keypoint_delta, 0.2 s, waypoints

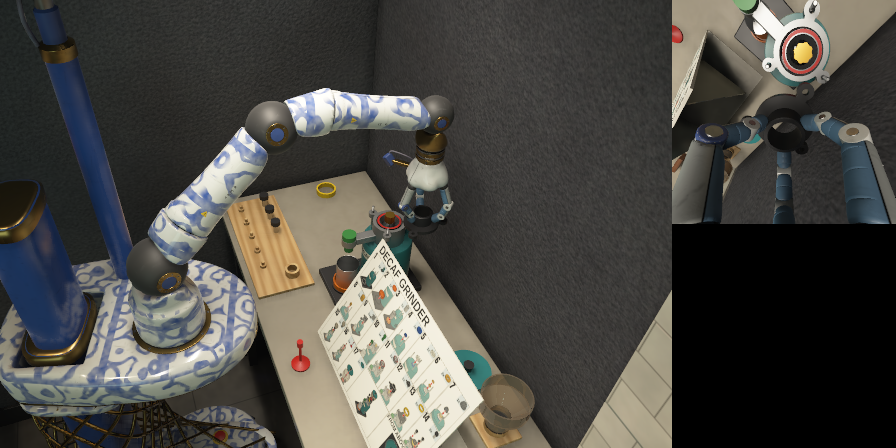R 211 873 1007, 2 100 -1, 85 -1 53, 42, tips 0 -29 146, 26 15 146, -25 15 146. Base. Camera 1957, 1 67 74, 100 -2 0

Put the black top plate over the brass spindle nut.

R467480533515499503481500499t500513495i485491494m517491493 B500500500
